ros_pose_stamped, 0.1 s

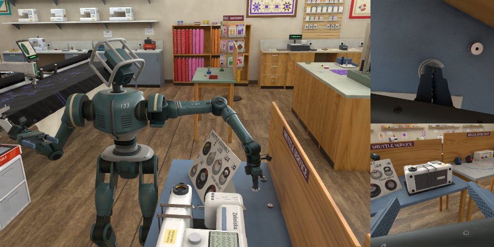R 333 -266 350, 44 90 -7, 89 -42 18, 110. L 201 719 73, -2 13 -99, 99 15 0, 4. Base. Camera 1564 464 894, -94 -7 -34, -6 100 -2
right_pose: {position: {x: 0.3329, y: -0.2663, z: 0.3502}, orientation: {x: -0.582, y: -0.443, z: -0.608, w: 0.308}}
right_gripper: {position: 0.1100}
left_pose: {position: {x: 0.2013, y: 0.7195, z: 0.0731}, orientation: {x: -0.649, y: -0.758, z: -0.043, w: 0.048}}
left_gripper: {position: 0.0036}
base: {forward: 0.0000, left: 0.0000, turn_left: 0.000}

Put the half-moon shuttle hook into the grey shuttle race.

right_pose: {position: {x: 0.3329, y: -0.2664, z: 0.3502}, orientation: {x: -0.582, y: -0.443, z: -0.608, w: 0.308}}
left_pose: {position: {x: 0.2016, y: 0.7192, z: 0.0804}, orientation: {x: -0.657, y: -0.751, z: -0.046, w: 0.050}}
left_gripper: {position: 0.0003}
